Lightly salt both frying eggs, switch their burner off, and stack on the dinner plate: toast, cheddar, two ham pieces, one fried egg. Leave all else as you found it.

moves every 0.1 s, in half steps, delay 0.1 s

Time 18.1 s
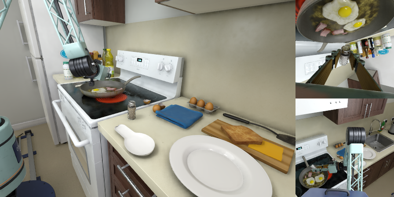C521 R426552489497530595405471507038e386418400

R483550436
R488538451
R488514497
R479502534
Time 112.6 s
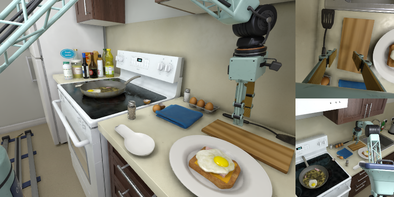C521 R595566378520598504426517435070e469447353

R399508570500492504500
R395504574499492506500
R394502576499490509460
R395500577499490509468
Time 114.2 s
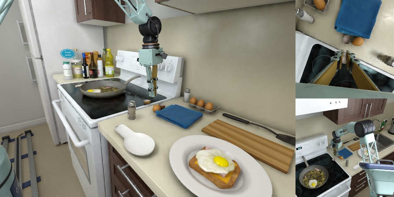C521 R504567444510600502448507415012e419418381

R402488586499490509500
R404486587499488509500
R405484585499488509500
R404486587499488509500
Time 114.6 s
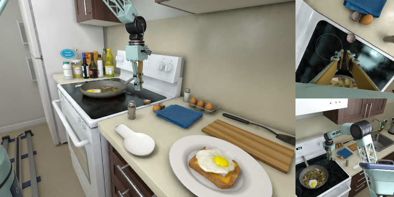C521 R483564462506600501455503411012e409417389

R402486586502488508500
R405488585502488508500
R408490583500492507500
R416502578500494507500
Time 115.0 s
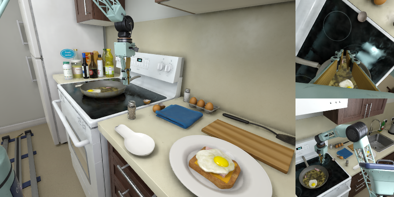C521 R461561480503600500463501407012e400417397

R433524560
R456542541
R478560524
R494566510
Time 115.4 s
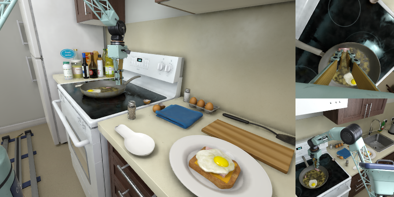C521 R448568492501600499464499407012e396419406

R501556503
R502540501
R500520500
R500512500
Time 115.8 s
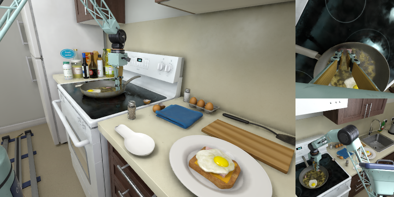C521 R448579492500600500464500407012e399424411

R498506499500508500500
R498504499500516500500
R495504497500526500500
R494502494500534500500
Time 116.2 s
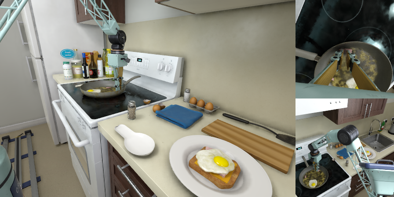C521 R448579492500600500457500410012e399424411

R493502496500538500500
R493502496500538500500
R493504496500538500500
R494502494500536500500
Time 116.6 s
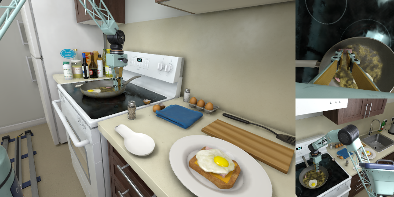C521 R446579491501600500433500425012e398423411

R493502496499530502500
R495502497499522502500
R497494498500512500500
R497482498500504500540
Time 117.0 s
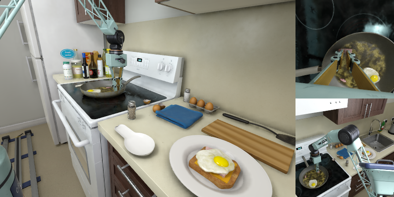C521 R445579490500600500420500440012e398423410

R495462497500500500540
R492444493500500500540
R485428486500500500540
R480420483499500502531
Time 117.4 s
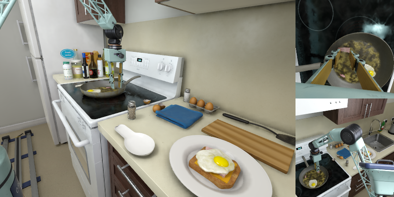C521 R444570489501600500419501441046e395419406

R478420482499500502500
R481426484
R487444487
R492466490
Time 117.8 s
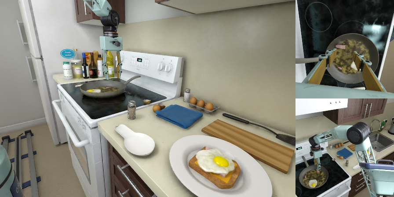C521 R439553485501600501419501441070e388412396

R496486495
hold
hold
hold
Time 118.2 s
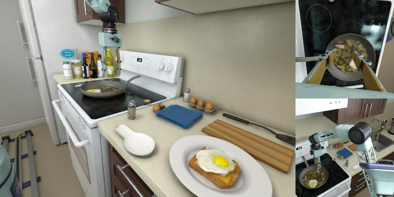C521 R439550484500600500419500441070e386411393

hold
hold
hold
hold
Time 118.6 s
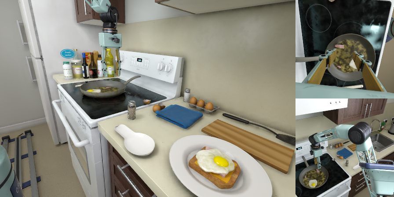C521 R439550484500600500419500441070e386411393

hold
hold
hold
hold
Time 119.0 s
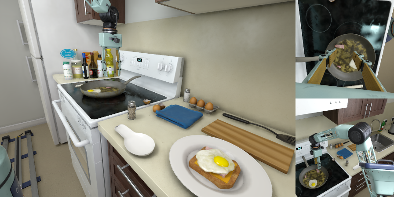C521 R439550484500600500419500441070e386411393

done
